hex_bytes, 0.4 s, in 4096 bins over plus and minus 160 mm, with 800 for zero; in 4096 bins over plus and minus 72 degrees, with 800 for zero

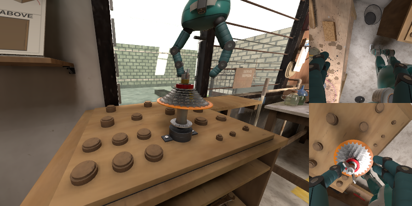R 101 -5 262, 0 100 0, 89 0 -46, 57, tips 0 -40 146, 12 34 147, -12 34 147. L -419 -181 -101, 0 100 0, 87 0 50, 126, tips 0 75 145, 12 -74 147, -12 -74 147. Base. Head -30 16. Camera 180, 0 27 96, 100 0 0

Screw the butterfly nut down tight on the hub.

7B27C08158007FC7C695C80080A7F68007ED7FE8007E6800800800800800800800000800800800800800800800800800800800800800800
